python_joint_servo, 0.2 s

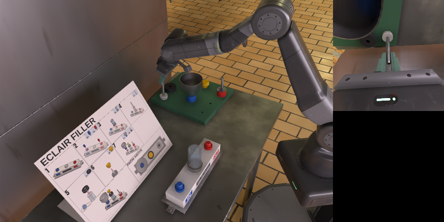R joints 30 44 64 -3 49 8, 611 -405 975, 31 -23 -92, 59 81 0, 11. Torso joints 418. Camera 625 575 1668, -2 -74 -67, -99 8 -7
arm.servo_j([0.526, 0.776, 1.116, -0.053, 0.856, 0.134])
arm.gripper.move(0.011)
torso.move(0.418)

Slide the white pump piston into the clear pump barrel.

arm.servo_j([0.525, 0.773, 1.113, -0.053, 0.861, 0.134])
arm.gripper.move(0.007)
